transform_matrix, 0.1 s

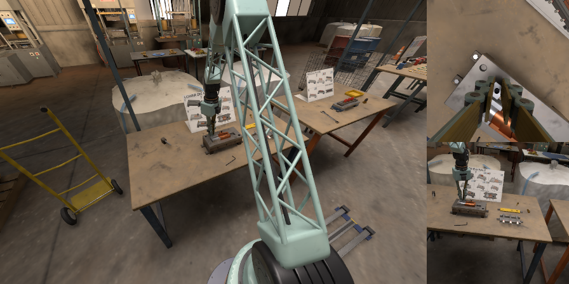R 828 -177 114, 0 0 -100, 52 -86 0, 14. Base. Camera 56 174 775, 67 -32 -67, -43 -90 0
matrix: 0.855 0.518 0.001 0.828 0.518 -0.855 0.000 -0.177 0.001 0.000 -1.000 0.114; gripper: 0.014
base: 0.000 0.000 0.000

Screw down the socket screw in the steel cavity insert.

matrix: 0.874 0.486 0.001 0.828 0.486 -0.874 0.001 -0.176 0.001 0.000 -1.000 0.114; gripper: 0.001
